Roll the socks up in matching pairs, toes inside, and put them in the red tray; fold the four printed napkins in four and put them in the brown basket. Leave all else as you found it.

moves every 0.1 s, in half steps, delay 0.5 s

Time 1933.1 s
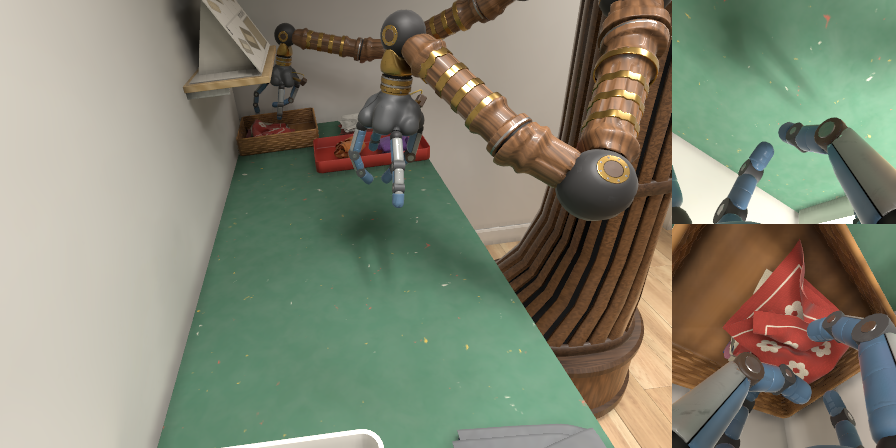C531 R430630684476597498403476491043t500522647i546500679m500584679r455500679e548579665 L513605467482598498598518509016t500506676i639500661m500470679r360500660e590586405

Ri493500501r507500501
Ri493500501r507500501
Rt500500499i493500501r507500501
Ri493500501r507500501
Ri491500499r509500499
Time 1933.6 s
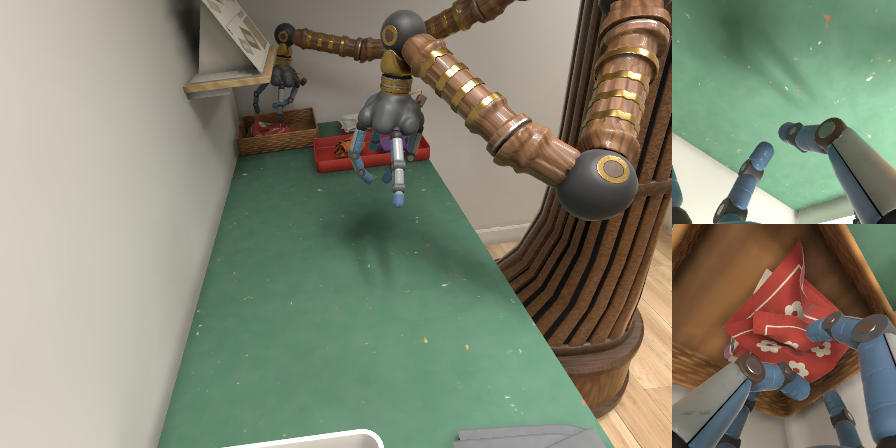C531 R430630684476597498403476491044t500521650i543500680m500584679r458500680e548579665 L513605467482598498598518509016t500506676i639500661m500470679r360500660e590586405

Rt500500501i489500498r511500498
Ri489500497r511500497
Rt500500502i492500498
Rt500499502
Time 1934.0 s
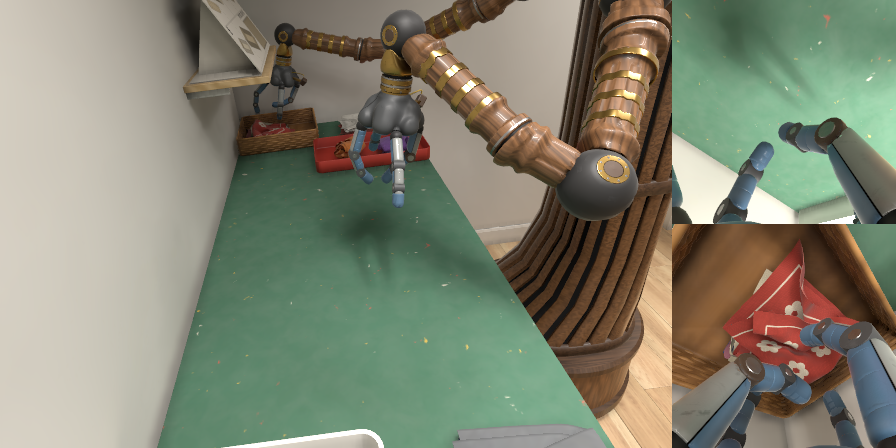C531 R430630684476597498403476491043t500522646i535500682m500584679r466500682e548579665 L513605467482598498598518509016t500506676i639500661m500470679r360500660e590586405

Rt500499502
Rt500499503
R502506504
R505522514498500502500t500499503
